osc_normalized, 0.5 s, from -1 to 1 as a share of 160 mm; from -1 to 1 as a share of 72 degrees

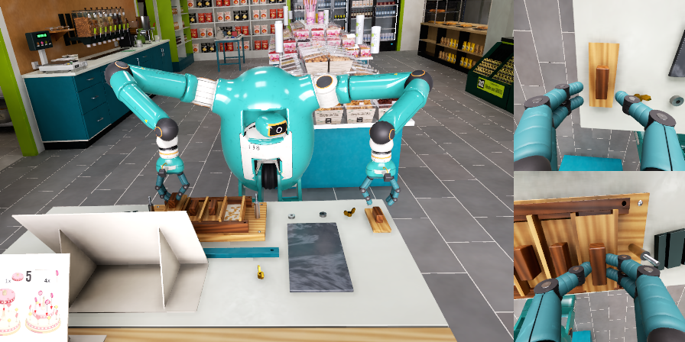R 390 -310 114, 1 -6 -100, -1 -100 6, 15, tips 0 -18 144, 12 15 146, -12 15 146. L 388 376 80, -1 4 -100, -1 -100 -4, 46, tips 0 32 145, 12 -31 147, -12 -31 147. Base. Camera 1518 65 696, -91 -7 -40, -5 100 -5

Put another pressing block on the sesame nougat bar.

[-0.001, 0.000, -0.080, 0.000, 0.000, 0.000, 0.99, 0.000, 0.000, 0.000, 0.000, 0.000, 0.000, 0.000, 0.000, 0.000, 0.000, 0.000, 0.000, 0.000, 0.000, 0.000, 0.28, 0.000, 0.000, 0.000, 0.000, 0.000, 0.000, 0.000, 0.000, 0.000, 0.000, 0.000, 0.000]
